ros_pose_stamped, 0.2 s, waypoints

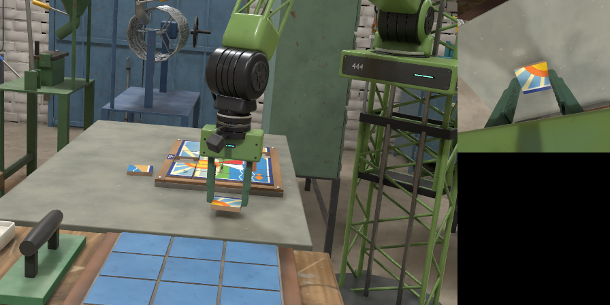R 973 137 14, 0 0 -100, 55 -83 0, 54. Base. Camera 1869 878 391, -75 -62 -24, -65 75 8
pose: {position: {x: 0.9726, y: 0.1372, z: 0.0145}, orientation: {x: -0.958, y: -0.288, z: 0.000, w: 0.001}}
gripper: {position: 0.0538}
base: {forward: 0.0000, left: 0.0000, turn_left: 0.000}

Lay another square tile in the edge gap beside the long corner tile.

pose: {position: {x: 0.9614, y: 0.1193, z: 0.0338}, orientation: {x: -0.940, y: -0.341, z: 0.000, w: 0.001}}
gripper: {position: 0.0430}
base: {forward: -0.0003, left: -0.0001, turn_left: 0.001}
